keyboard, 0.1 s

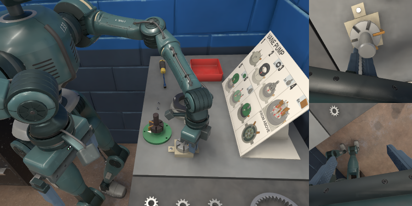R -180 391 235, 0 100 0, -37 0 -93, 110. L 98 598 448, 0 100 -1, 55 1 84, 8. Base. Camera 636, -4 66 75, 100 6 0

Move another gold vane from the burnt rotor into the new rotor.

L> z8
